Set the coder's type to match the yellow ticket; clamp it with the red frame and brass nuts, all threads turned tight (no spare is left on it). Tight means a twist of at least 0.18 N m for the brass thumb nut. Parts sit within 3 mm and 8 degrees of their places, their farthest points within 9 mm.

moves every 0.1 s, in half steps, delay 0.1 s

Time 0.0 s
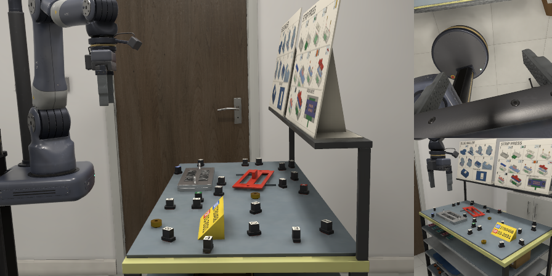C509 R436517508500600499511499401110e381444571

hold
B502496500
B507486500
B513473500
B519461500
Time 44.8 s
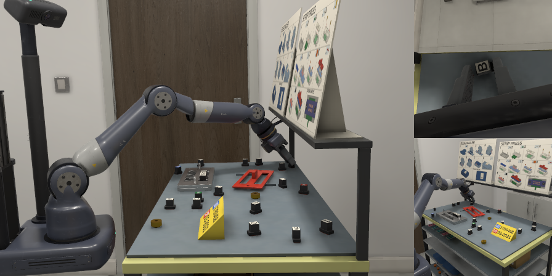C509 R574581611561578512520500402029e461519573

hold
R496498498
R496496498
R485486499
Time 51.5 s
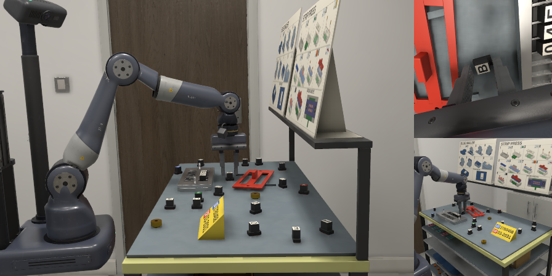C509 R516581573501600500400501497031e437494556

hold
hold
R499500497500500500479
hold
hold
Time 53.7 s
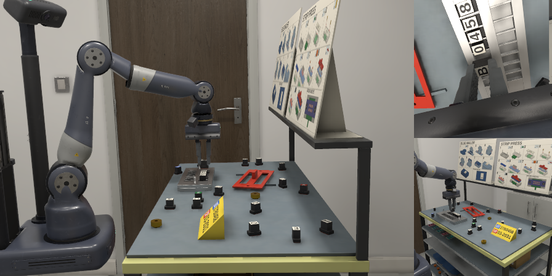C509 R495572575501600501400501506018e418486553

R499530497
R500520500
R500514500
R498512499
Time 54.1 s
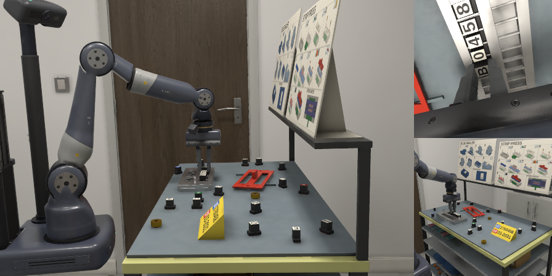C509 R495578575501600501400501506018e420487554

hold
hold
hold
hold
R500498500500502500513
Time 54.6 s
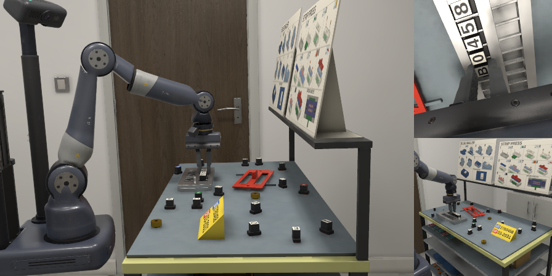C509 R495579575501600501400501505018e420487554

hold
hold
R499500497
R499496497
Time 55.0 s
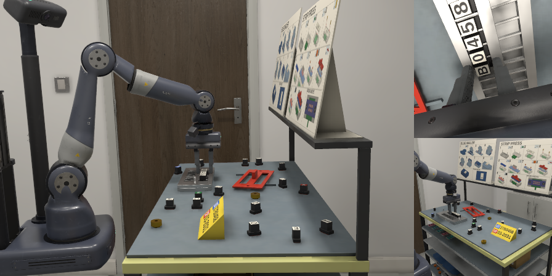C509 R495579575501600501400501506031e420487554

R500480491
R503464481500502500500
R510458453500510500500
R516462425500516500500
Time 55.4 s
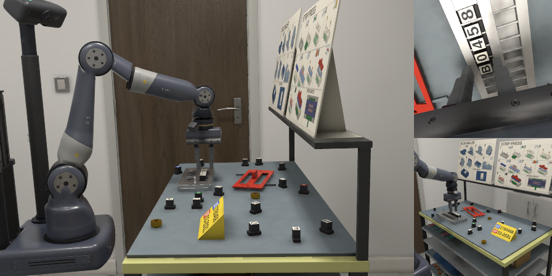C509 R496574572501600501400501508031e419487553

R520472406500518500500
R523484401498520499500
R523496396497522501500
R524506399499520502500
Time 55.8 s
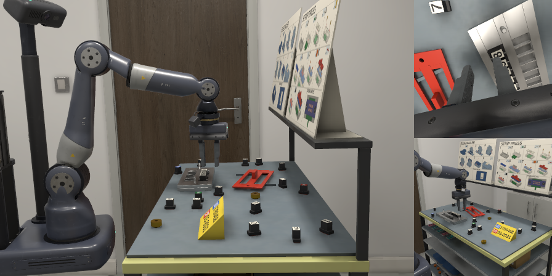C509 R501569552501600500402501522031e419486548

R522516407500518500500
R517524418498516499500
R511528447498512499500
R506528472
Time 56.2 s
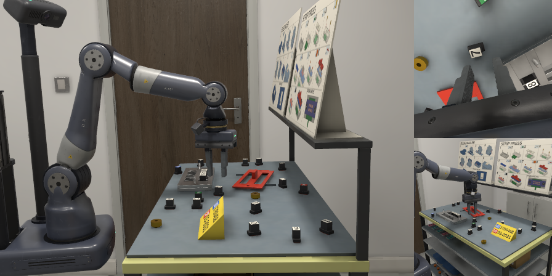C509 R505572535501600500406501534031e425488543

R501518489
hold
hold
hold
hold
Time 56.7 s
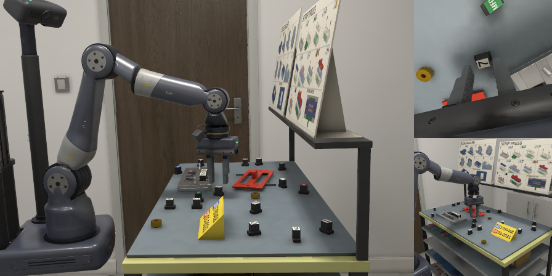C509 R506576531501600500407501536031e427489542

hold
R499498502
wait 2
R500500500500502500500
hold
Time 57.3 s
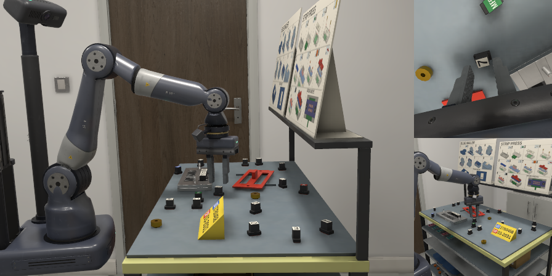C509 R506576531501600500407501536031e427489542

hold
R498512499
R498524499
R498526499
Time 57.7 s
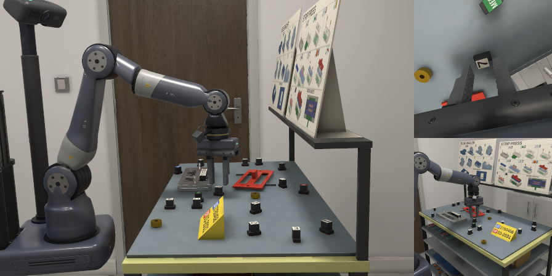C509 R506578531501600500407501537031e427489542

R498520499
hold
R498502499
R498500499
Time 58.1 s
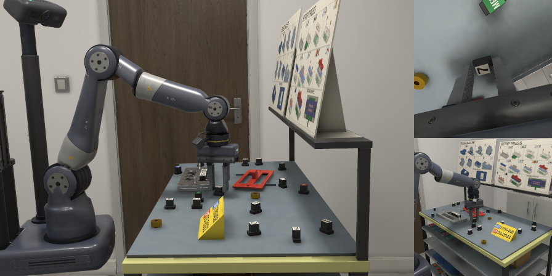C509 R506582531501600500407501537031e429490541

hold
R500500500500500500479
hold
hold
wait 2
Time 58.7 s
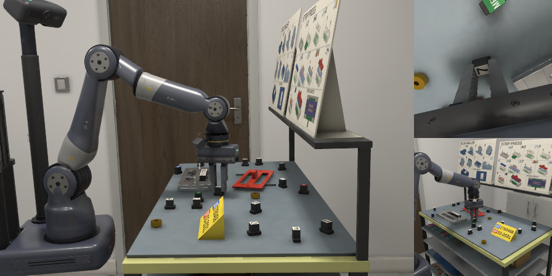C509 R506582531501600500407501537018e429490541

hold
R497496501
R497480510500498500500
R494462524500494500500
R490450543500492500500
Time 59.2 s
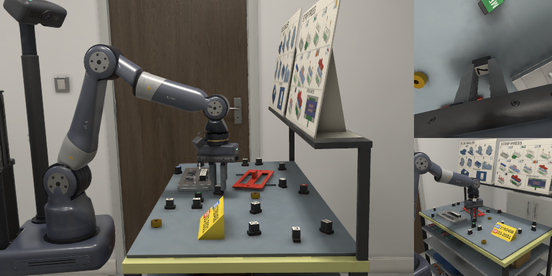C509 R506580532501600500407501536018e428490542

R486446559500490500500
R483458573500486500500
R483472582502484501500
R481484588502484501500
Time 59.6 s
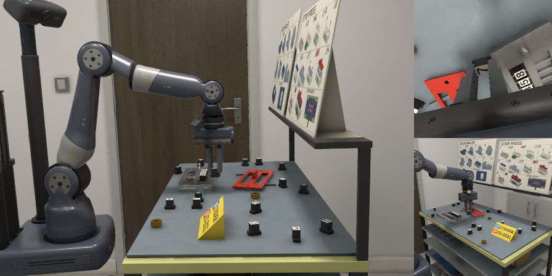C509 R503570544501600499404501528018e422487546

R479488591500484500500
R479492589500484500500
R480494587502482501500
R483502580502484501500
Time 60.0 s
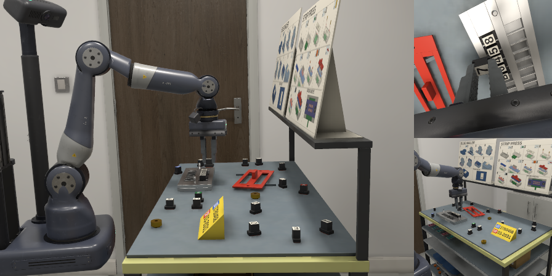C509 R499567564501600499401501516018e419486551

R485510569503486499500
R489518549
R494522524500496500500
R498514508
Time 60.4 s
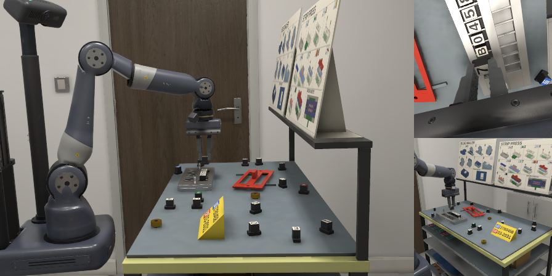C509 R496570579501600500400501507018e418486554

hold
R499500497
hold
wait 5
R499516497
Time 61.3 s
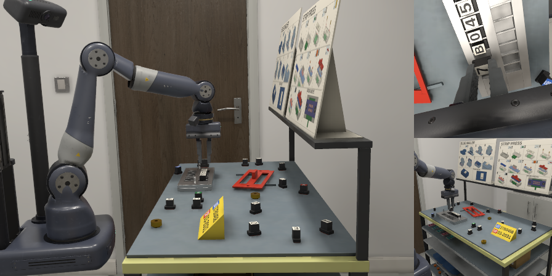C509 R496572580501600500400501506018e419487555

R499532497503500499500
R498532499
R498520499
R498514499
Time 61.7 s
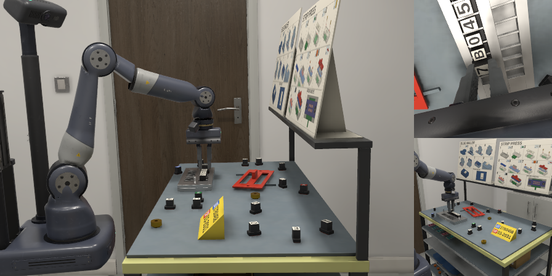C509 R496577580501600501400501506018e421487555

R501510498
hold
R498502499
R498500499
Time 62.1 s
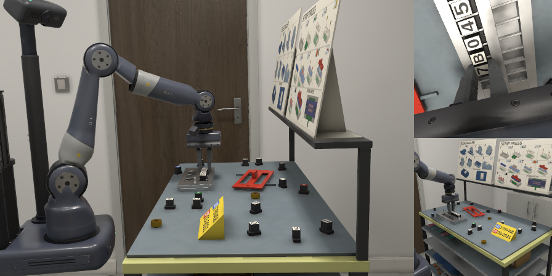C509 R496579580501600501400501506018e421487555

hold
R498500499500500500510
hold
hold
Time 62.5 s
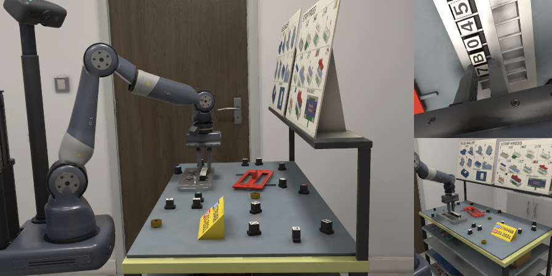C509 R496579580501600501400501506023e421487555

hold
R501496498500498500500
R503478495498492499500
R508462490497484496500
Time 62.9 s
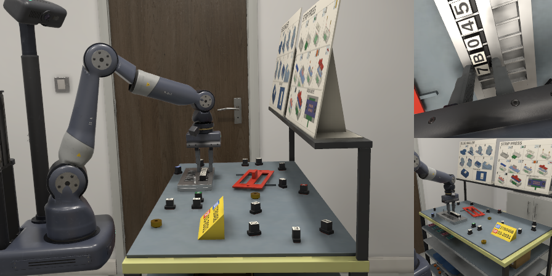C509 R496579580501600500400501504028e421487555

R519460483495464493500
R530468475492442489500
R535474469489430487500
R535478469486428488500
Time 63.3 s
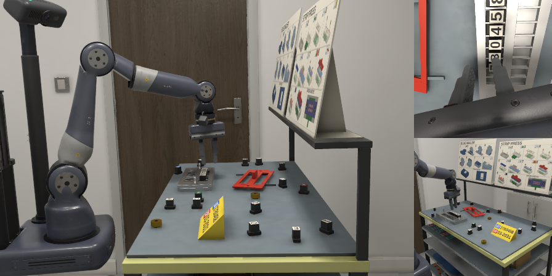C509 R501571576508600497404507472028e419487554

R535480469483428489500
R538484468482428490500
R536486467479428493500
R536486467477428492500
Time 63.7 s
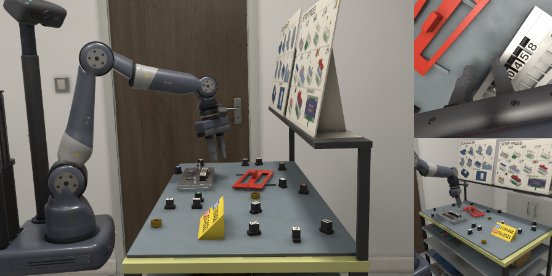C509 R509567569518598492433506426028e419487553

R535486469476430494500
R535488469473432494500
R535490469472432496500
R536490467471430495500
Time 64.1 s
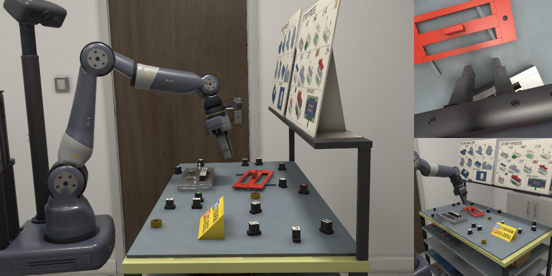C509 R517565562529595485479491403028e420487553

R538490468468430496500
R535492469467432498500
R535494469464434499500
R536494467462434499500
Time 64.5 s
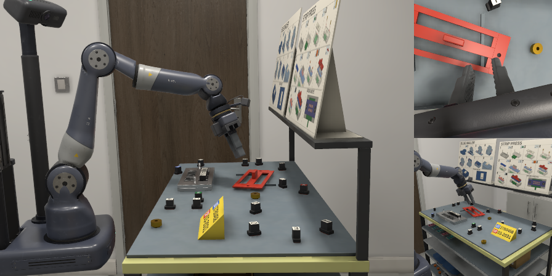C509 R525563556539590481528468410028e422487552

R535496469461436501500
R535496469460438503500
R535498469457440504500
R536498467455440503500
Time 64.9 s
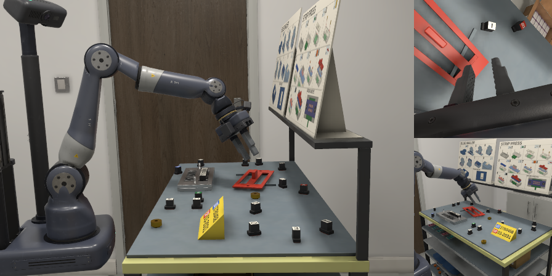C509 R533562549549584475565446446028e424488551

R536500467454440504500
R535502469451442505500
R537502470451444505500
R535502469450446507500
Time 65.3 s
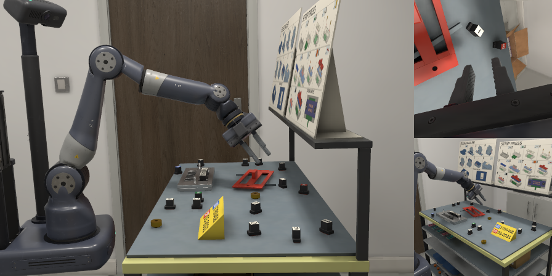C509 R541563542558576470579439499028e428489551

R535504469448448508500
R535504469448450508500
R535506469445450509500
R536508467444452510500
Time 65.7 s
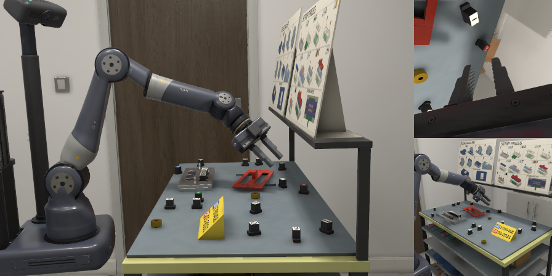C509 R549564536566567466573455551028e432491550

R535512469444454510500
R534514471444458510500
R531526476454466509500
R529534484469478506500
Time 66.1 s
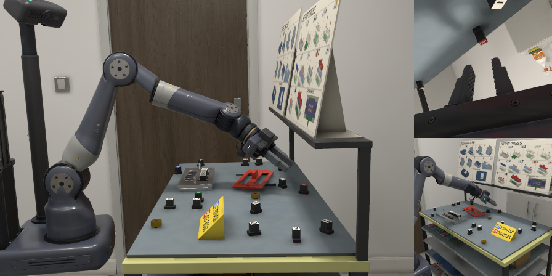C509 R557567529572558462552490585028e438495548

R524532490483490502500
R516526495
R505514498
hold
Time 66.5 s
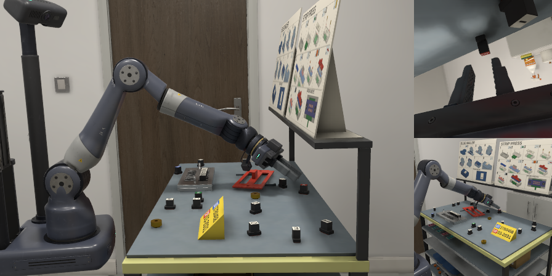C509 R562573528574555461546500589028e445499548

R498498499
hold
R500502500
R507514499500498500500
R514526499
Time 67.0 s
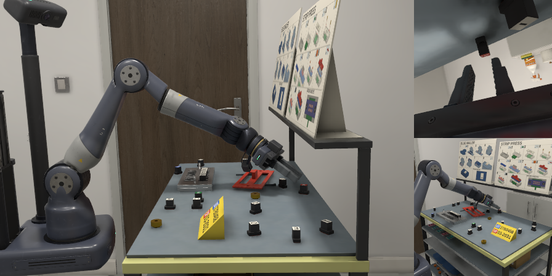C509 R562574528574555461546500589028e446499548

R514528499
R510520499
R504510500
hold
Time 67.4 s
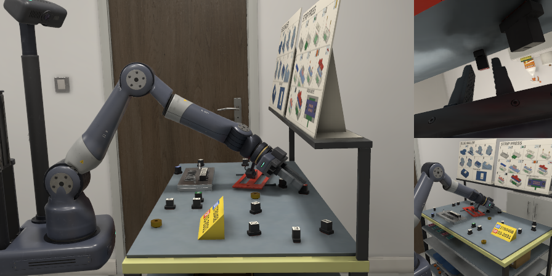C509 R565580528574555462546500589028e450503548

R498498499
hold
R498498499503500499480
hold
R498498499500500500500
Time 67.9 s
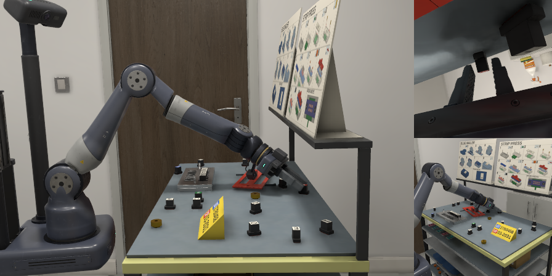C509 R566580528574555462546499589026e450503548

hold
hold
hold
R496496498
R489484499
